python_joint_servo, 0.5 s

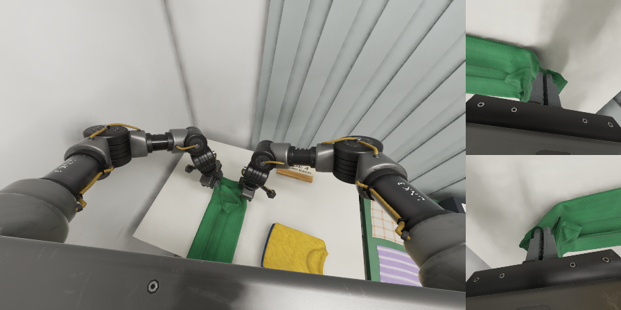R joints 65 6 -103 84 -62 -27 85, 453 -14 94, 10 12 -99, -97 22 -7, 4. L joints 62 21 -95 84 -63 -22 44, 484 119 93, 4 -15 -99, 97 -22 7, 4. Torso joints 915. Base. Head 6 54. Camera 123 7 821, 59 6 -81, 10 -99 0
right.servo_j([1.128, 0.112, -1.806, 1.468, -1.076, -0.476, 1.486])
right.gripper.move(0.004)
left.servo_j([1.081, 0.373, -1.653, 1.475, -1.092, -0.378, 0.766])
left.gripper.move(0.004)
torso.move(0.915)
base.move(0.000, 0.000, 0.000)
head.move(0.104, 0.942)

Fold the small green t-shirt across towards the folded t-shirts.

right.servo_j([1.180, 0.074, -1.862, 1.684, -1.181, -0.616, 1.761])
right.gripper.move(0.006)
left.servo_j([1.091, 0.470, -1.665, 1.769, -1.100, -0.538, 0.913])
left.gripper.move(0.006)
